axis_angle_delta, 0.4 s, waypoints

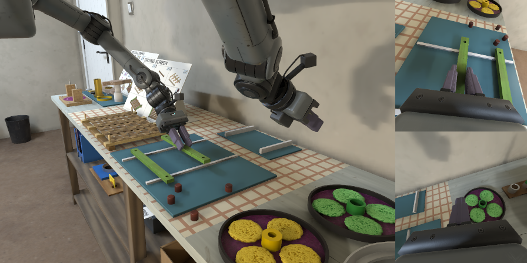R 600 -395 210, 82 -7 -57, -8 -100 0, 0. L 466 -14 55, 7 -78 -62, -100 -9 0, 23. Base. Camera 50 -813 418, 48 81 -33, 86 -50 0

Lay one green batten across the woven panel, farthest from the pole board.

right position: -0.1 0.1 -0.1
left position: -2.5 16.0 2.2; rotation: 0.00 -0.01 1.00 25.6; gripper: 0.0
base: 0.0 0.0 0.0
